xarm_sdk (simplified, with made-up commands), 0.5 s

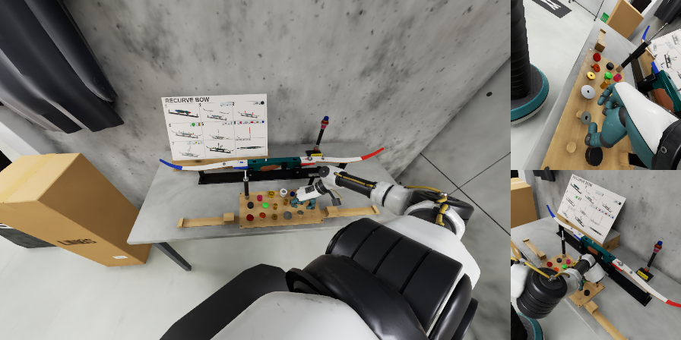R 276 -465 40, -7 8 -99, 65 76 2, 24, tips 16 20 107, 16 74 108, 6 44 74, -10 40 66, -21 39 60. Base. Head -34 47. Camera 55 -52 756, 56 -38 -73, -57 -82 0
arm.set_servo_cartesian([276.4, -465.1, 40.0, 179.0, -5.8, 139.8])
arm.set_gripper_position(214)
arm.move_thumb(16.2, 19.9, 106.7)
arm.move_index(16.4, 74.2, 107.9)
arm.move_middle(5.7, 44.0, 74.0)
arm.move_ring(-9.7, 40.1, 66.3)
arm.move_little(-21.5, 39.5, 59.8)
base.move(0.0, 0.0, 0.0)
head.move(-34.4, 47.0)

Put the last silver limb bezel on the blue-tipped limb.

arm.set_servo_cartesian([274.1, -462.4, 2.1, 179.2, -5.8, 139.8])
arm.set_gripper_position(210)
arm.move_thumb(16.1, 20.0, 106.7)
arm.move_middle(5.7, 44.0, 74.1)
arm.move_ring(-9.7, 39.9, 65.8)
arm.move_little(-21.4, 39.5, 59.9)
base.move(0.1, 0.0, 0.0)
